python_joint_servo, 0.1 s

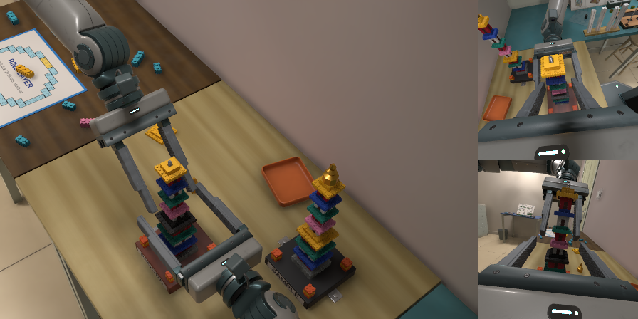R joints 64 61 -99 113 14 33 -135, 497 -102 898, 12 99 0, 99 -12 0, 107. L joints 106 24 -117 115 116 -23 153, 496 -99 931, -9 -70 -71, -99 13 0, 65. Torso joints 636. Camera 170 -571 1674, 47 46 -75, 71 -70 2
right.servo_j([1.122, 1.073, -1.725, 1.980, 0.246, 0.583, -2.356])
right.gripper.move(0.107)
left.servo_j([1.855, 0.423, -2.035, 2.003, 2.033, -0.409, 2.666])
left.gripper.move(0.065)
torso.move(0.636)

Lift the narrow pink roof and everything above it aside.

left.servo_j([1.849, 0.404, -2.049, 1.997, 2.015, -0.386, 2.682])
